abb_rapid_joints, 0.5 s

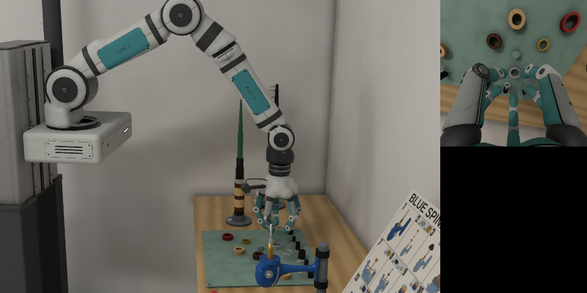R joints -2 51 95 0 34 -60, 619 24 70, 0 0 -100, 47 88 0, 47, tips 0 -31 146, 30 -9 146, 19 25 147, -19 25 147, -30 -10 146. Torso joints 744. Camera 629 -1504 681, -11 96 -25, 99 11 1
MoveAbsJ [-2.4,51.2,94.8,0.0,34.2,-59.6], vmax, fine, tool0;
g_MoveTo 46.8;
Set_thumb [0.0,-31.3,146.3];
Set_index [29.6,-9.3,146.5];
Set_middle [19.0,25.1,147.2];
Set_ring [-18.7,25.3,146.9];
Set_little [-30.0,-9.8,146.5];
Set_torso [744.0];

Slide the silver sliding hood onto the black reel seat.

MoveAbsJ [-2.9,56.8,92.6,0.1,30.7,-59.2], vmax, fine, tool0;
g_MoveTo 42.6;
Set_thumb [0.0,-29.3,146.3];
Set_index [28.1,-9.3,146.5];
Set_middle [16.8,23.1,146.5];
Set_ring [-18.1,24.6,145.8];
Set_little [-28.4,-9.2,146.5];
